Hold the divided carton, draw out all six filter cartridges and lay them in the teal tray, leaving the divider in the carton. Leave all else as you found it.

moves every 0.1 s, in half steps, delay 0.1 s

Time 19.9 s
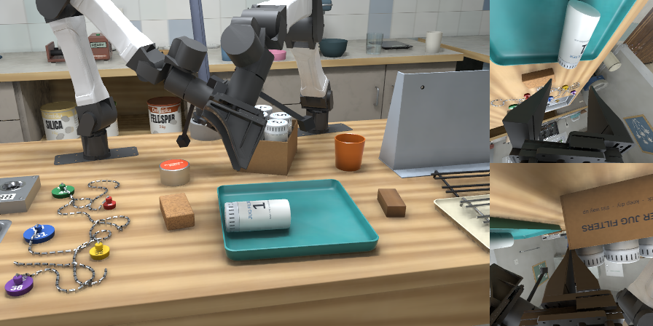C522 R498589498587546481521500598002 L498577443461582458519462409066

L511430605512492508500
L513434611510492507500
L517444612509492509500
L519452616510492507500
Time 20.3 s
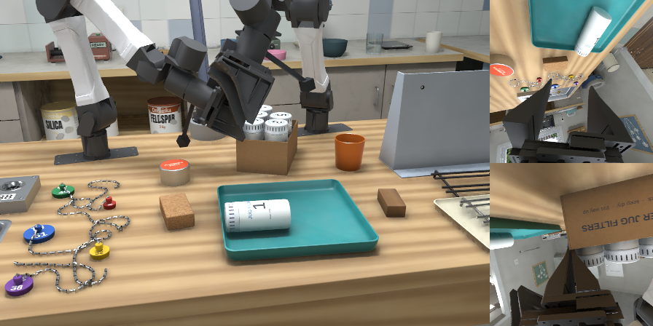C522 R498589498587546481521500598002 L501564461459582459527468409066

L521462617510492507500
L522470620510492507500
L527482624510492507500
L527492624511492505500
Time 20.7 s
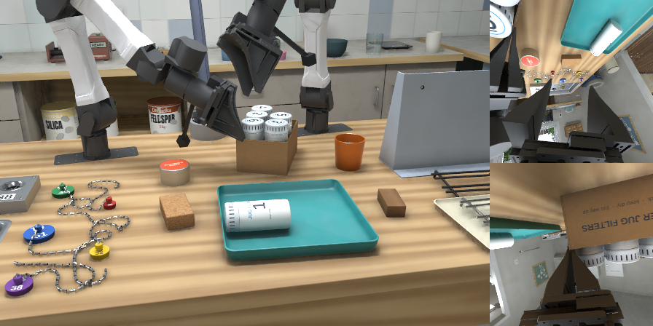C522 R498589498587546481521500598002 L505557482457582462532474409066

L527504624513492506500
L528514622513492506500
L528524622513492506500
L527534620513490506500
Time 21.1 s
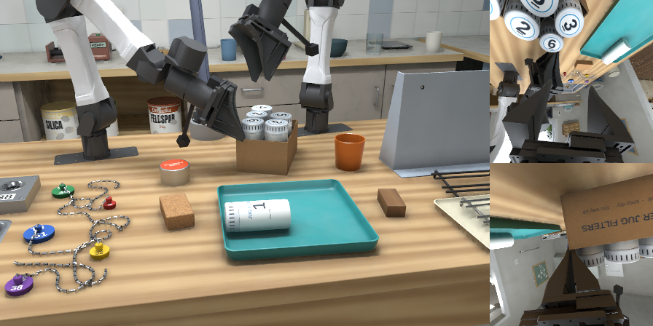C522 R498589498587546481521500598002 L510557504455582465538482409066

L524546616514490507500
L521558608514488507500
L512568595516486508500
L502572574516486508500
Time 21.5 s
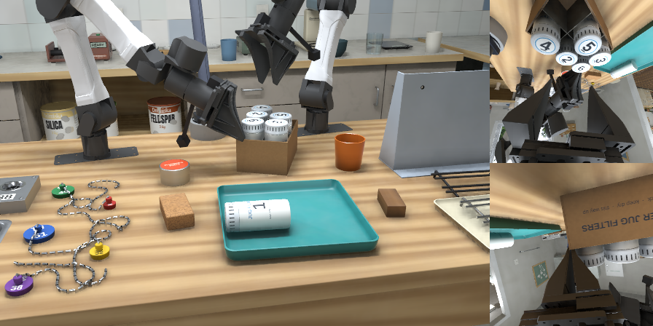C522 R498589498587546481521500598002 L514566525453582469544491411066

L491564547514488507500
L484550523511490505500
L486530506506492505500
hold
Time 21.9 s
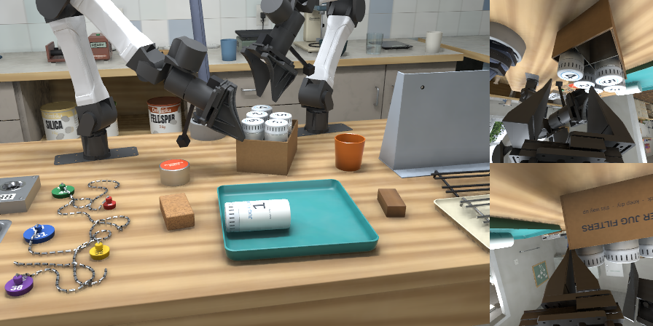C522 R498589498587546481521500598002 L512576533451583472550501414066

hold
hold
L498514499
L495526496500498500500
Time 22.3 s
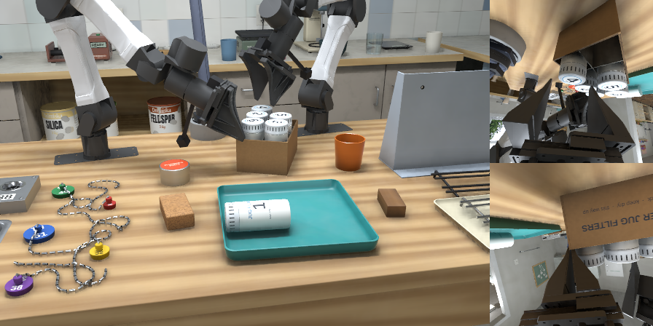C522 R498589498587546481521500598002 L512578533451583472551502414066

L494534495
L494532495
L493532497
L493530497
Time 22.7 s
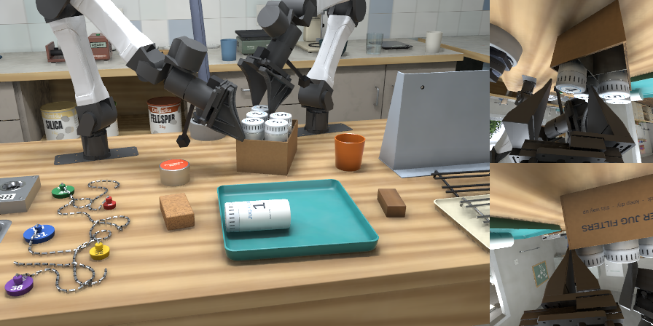C522 R498589498587546481521500598002 L511584532451582472552502415066

L495522497
hold
hold
L500502500501500498482
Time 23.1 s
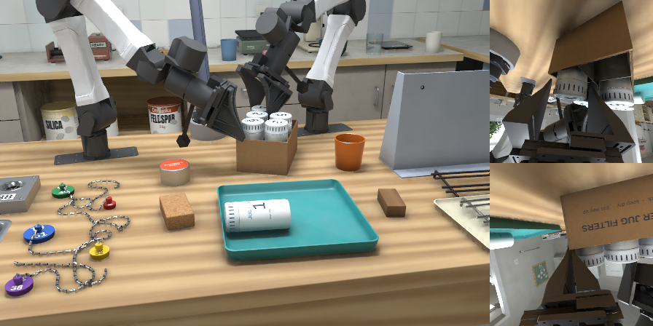C522 R498589498587546481521500598002 L510586531451582472552502415065

hold
L500502500
hold
hold
L500502500500500500495
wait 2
L500480500
L500456500
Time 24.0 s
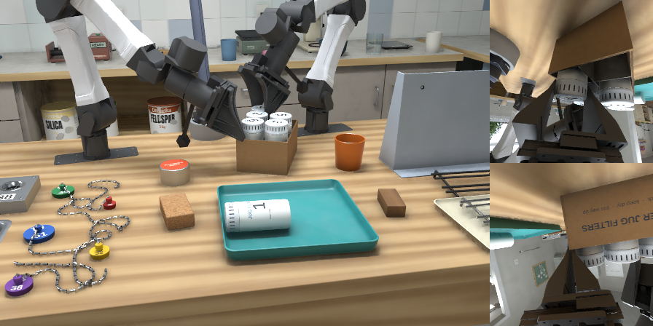C522 R498589498587546481521500598002 L510586531451583472552502415051

L498434499
L499426497
L496422498
L499420497
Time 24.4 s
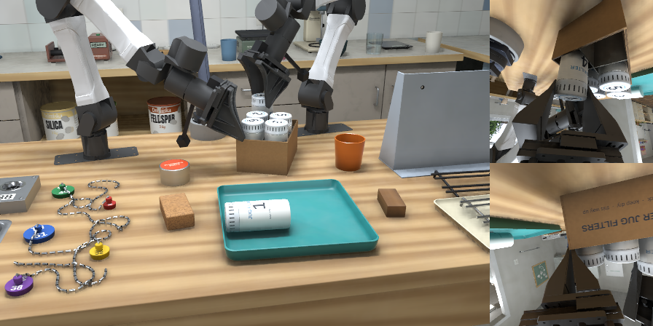C522 R498589498587546481521500598002 L510573531452583473552502415051

L515420492493502497500
L531420486486504493500
L543420461480506486500
L547418431477508482500
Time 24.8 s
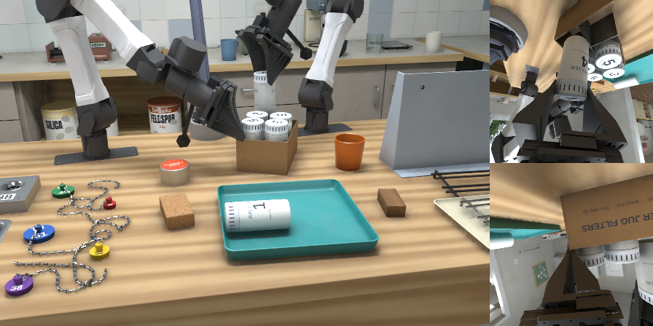C522 R498589498587546481521500598002 L514561530454583470551496414051

L540428404479508479500
L533444390482506478500
L526460382486506478500
L525472374488508479500
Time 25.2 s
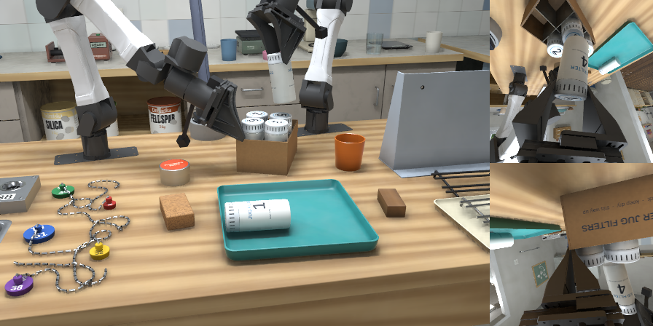C522 R498589498587546481521500598002 L521550513465586462545480413051

L523486374490508480500
L523498374493506479500
L523512374494506480500
L525522374494506480500
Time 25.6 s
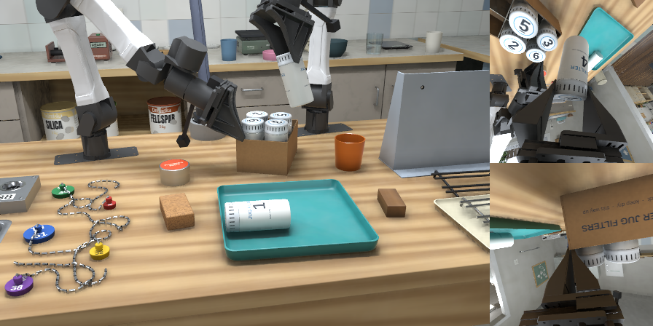C522 R498589498587546481521500598002 L525548490475588460538471412051

L525532379494506480500
L527540380496506480500
L528548382496508480500
L528556387496508480500
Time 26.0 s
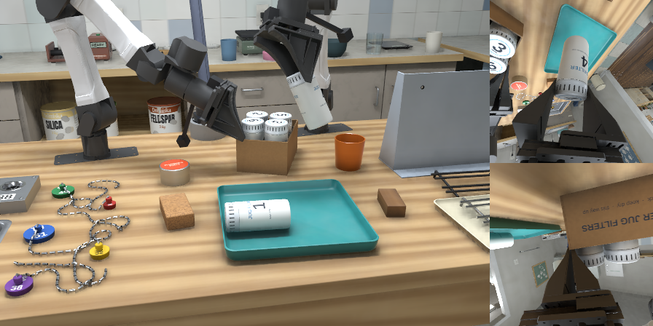C522 R498589498587546481521500598002 L529556469485591461530467411051

L527564393497508479500
L524570396498508477500
L518576404496508476500
L509572418496508476500
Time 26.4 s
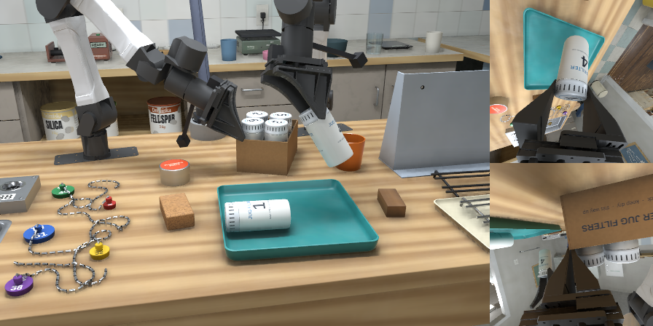C522 R498589498587546481521500598002 L533569450495592462520464409051

L503558439495506478500
L493538454494506480500
L488518474494506486500
hold
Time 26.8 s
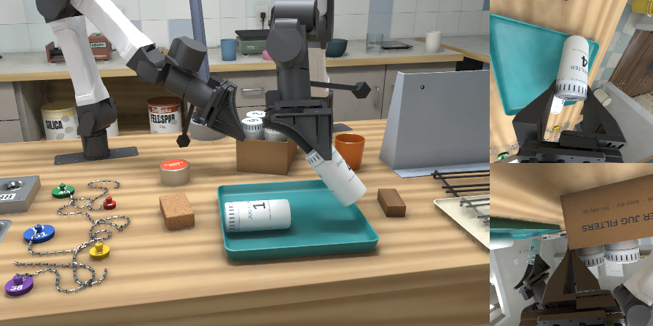C522 R498589498587546481521500598002 L533581441507592462511462408051

hold
L500496491
hold
hold
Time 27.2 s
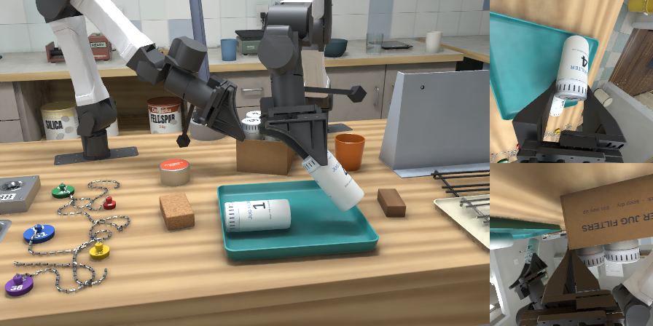C522 R498589498587546481521500598002 L532581440507592461511461409051

L500510491499498493508
L501528489502496486500
L502542487504494482500
L501546489503494484500
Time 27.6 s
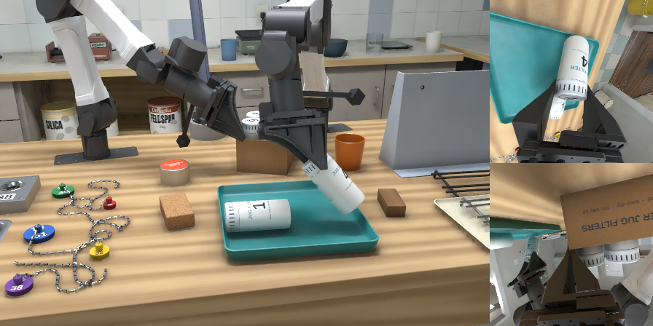C522 R498589498587546481521500598002 L532585439512592463510462408052

L493542492500498491500
L485538495497502501508
L481550498498502508500
L481562498502502510500
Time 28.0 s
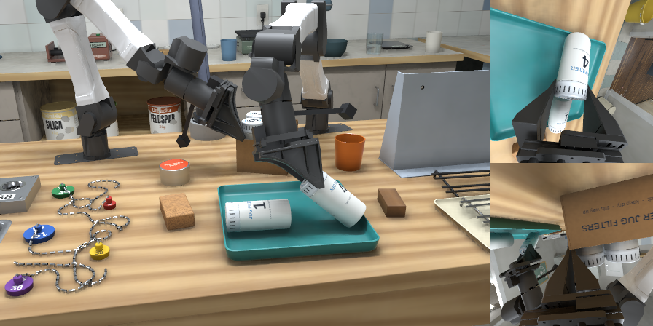C522 R498589498587546481521500598002 L530592438515591462509461408052

L482560496504504511500
L481558493506504512500
L479560492506506512500
L484558492506504510500
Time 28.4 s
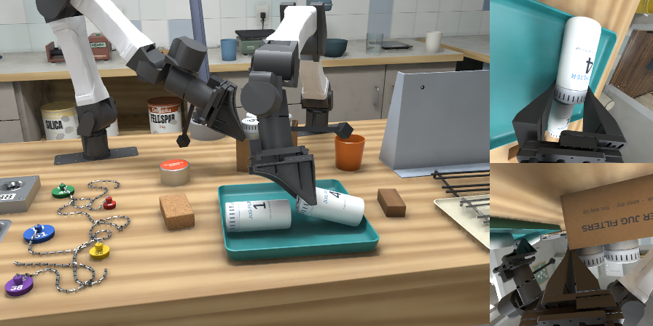C522 R498589498587546481521500598002 L527599435509591460510459409051

L490546497507502508500
hold
hold
hold
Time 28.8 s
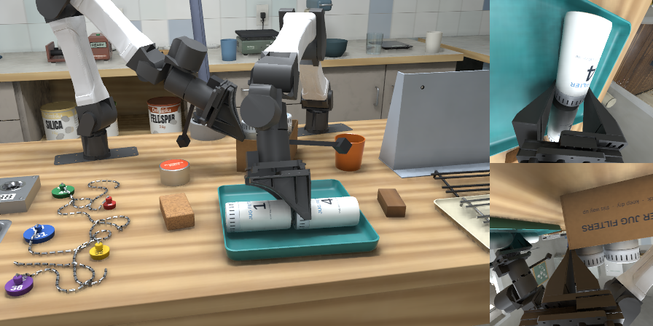C522 R498589498587546481521500598002 L526603433506592460509460409051

L501512503504500502511
L502500501500500500500
L500488504
L502472510
